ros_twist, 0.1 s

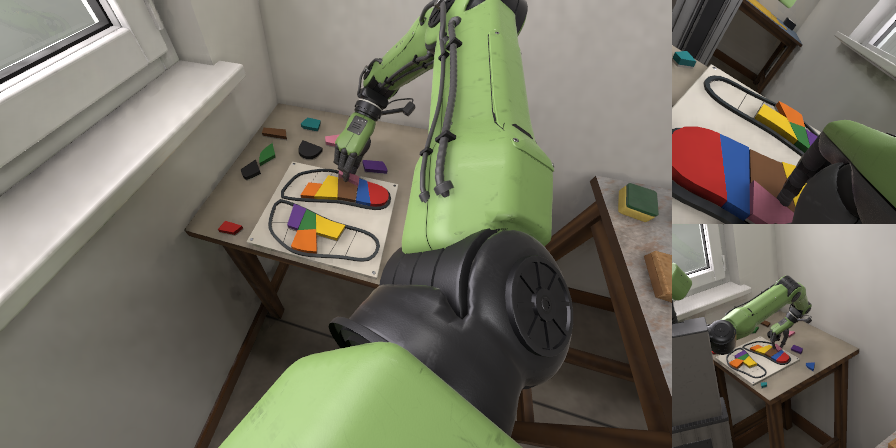R 393 -444 38, 2 19 -98, -16 97 18, 9, tips 15 31 125, 15 64 126, 7 44 68, -10 41 61. Base. Head -49 56. Camera 97 -54 524, 37 -43 -82, -75 -66 0

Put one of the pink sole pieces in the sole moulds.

twist: {linear: {x: 0.000, y: 0.000, z: 0.006}, angular: {x: 0.00, y: 0.00, z: 0.00}}
gripper: {position: 0.007}
thumb: {thumb_x: -0.003, thumb_y: -0.030, thumb_z: 0.005}
index: {index_x: -0.003, index_y: 0.029, index_z: 0.005}
middle: {middle_x: 0.000, middle_y: 0.000, middle_z: 0.000}
ring: {ring_x: 0.000, ring_y: 0.000, ring_z: 0.000}
cmd_vel: {linear: {x: 0.000, y: 0.000}, angular: {z: 0.00}}
head: {pan: 0.00, tilt: 0.00}
